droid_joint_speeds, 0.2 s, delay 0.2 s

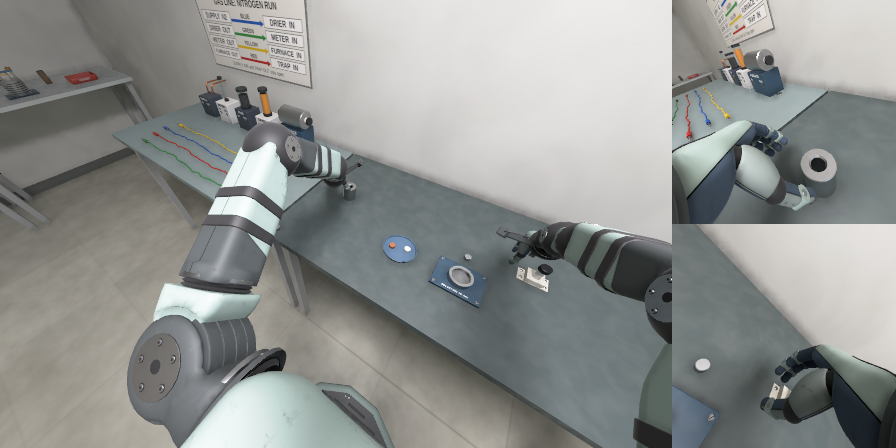R joints 124 -10 -1 74 4 -13 17, 674 -151 103, 1 3 -100, 99 -16 1, 31, tips 13 17 105, 20 61 105, 5 61 105, -8 34 56. L joints 118 23 9 73 27 7 49, 678 418 85, 51 -17 -84, -31 -95 0, 64, tips 13 -1 104, 18 -78 106, 3 -77 105, -10 -79 102. Torso joints 729. Camera 120 47 610, 54 39 -75, 58 -81 0

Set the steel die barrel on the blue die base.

[0.01, 0.00, 0.00, 0.01, 0.00, 0.00, 0.00, 0.61, 0.000, 0.000, 0.000, 0.000, 0.000, 0.000, 0.000, 0.000, 0.000, 0.000, 0.000, 0.000, -0.42, -0.14, 0.08, -0.53, -0.04, -0.14, 0.03, 0.24, 0.000, -0.013, -0.001, 0.000, 0.006, 0.000, 0.000, 0.010, 0.000, 0.000, 0.009, 0.000, 0.000]
